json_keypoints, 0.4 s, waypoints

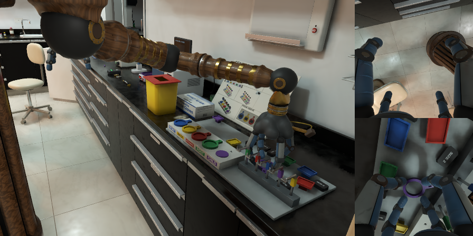R 492 -650 36, 0 0 -100, -53 85 0, 58, tips 0 -39 179, 39 0 179, 0 39 179, -38 0 179. L 508 266 263, 0 0 -100, 0 -100 0, 195, tips 0 110 179, 110 0 179, 0 -110 179, -110 0 179. Base. Camera -336 -696 506, 83 40 -39, 45 -89 4
{"right": {"points": [491.4, -650.2, 155.6, 512.4, -682.8, 35.5, 470.9, -617.2, 35.6], "thumb": [0.0, -38.8, 179.0], "index": [38.7, 0.2, 178.8], "middle": [-0.3, 38.5, 178.6], "ring": [-38.4, 0.0, 178.8]}, "left": {"points": [507.9, 266.0, 383.5, 507.7, 158.3, 263.4, 507.7, 373.7, 263.6], "thumb": [0.0, 109.8, 178.8], "index": [109.8, 0.0, 178.8], "middle": [0.0, -109.8, 178.8], "ring": [-109.8, 0.0, 178.8]}, "base": [0.0, 0.0, 0.000]}

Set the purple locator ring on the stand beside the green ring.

{"right": {"points": [491.1, -649.7, 151.9, 508.8, -677.1, 32.0, 474.1, -622.3, 31.9], "thumb": [0.0, -32.3, 178.6], "index": [33.7, 0.2, 178.8], "middle": [-0.3, 33.4, 178.7], "ring": [-32.4, 0.0, 178.5]}, "left": {"points": [507.8, 266.0, 383.5, 507.7, 158.3, 263.5, 507.6, 373.7, 263.6]}, "base": [0.0, 0.1, 0.000]}
